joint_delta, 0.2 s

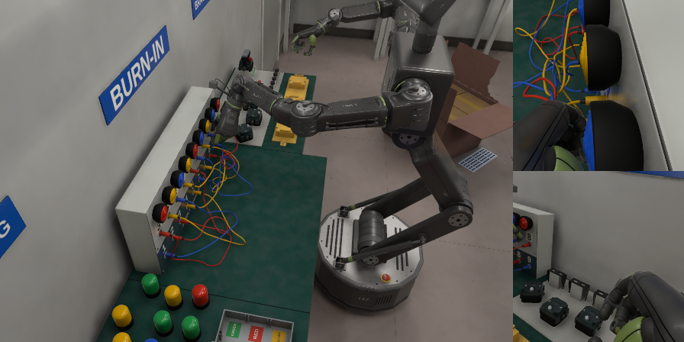R joints 41 96 -49 111 138 -31 -22, 441 -330 237, 13 55 -82, 92 24 31, 10, tips 18 29 106, 18 65 108, 7 43 74, -10 41 66, -21 39 59. L joints 83 18 -87 59 53 -86 162, 688 185 142, 59 -20 -78, 21 -90 39, 10, tips 18 -29 107, 17 -66 108, 7 -43 74, -10 -40 66, -21 -39 57. Torso joints 403. Base. Camera 281 1299 1030, 16 -72 -67, -98 -22 1

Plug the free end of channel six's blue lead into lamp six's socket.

R500502500502501501500501t500500500i500500500m500500500r500499501l501500499 L502540506592499463534501t500501500i500500500m500499502r500500502l500500502 B500500500
